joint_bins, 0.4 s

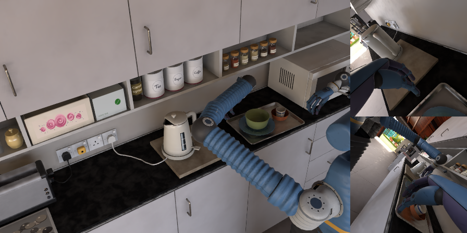R joints 92 84 -73 116 140 -62 -58, 571 -377 966, 6 35 -93, 13 92 36, 25, tips 15 22 144, 23 61 142, 6 61 142, -11 61 137. L joints 121 23 -102 92 84 -104 146, 805 46 992, 17 -18 -97, -22 -97 14, 24, tips 15 -22 144, 23 -61 142, 6 -61 142, -11 -62 137. Torso joints 226. Camera -547 1109 2210, 72 -38 -58, -50 -86 -6

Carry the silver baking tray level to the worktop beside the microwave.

128 127 128 128 127 129 129 54 128 128 128 128 128 128 128 128 128 128 128 128 128 128 128 128 128 128 128 54 128 128 128 128 128 128 128 128 128 128 128 128 128
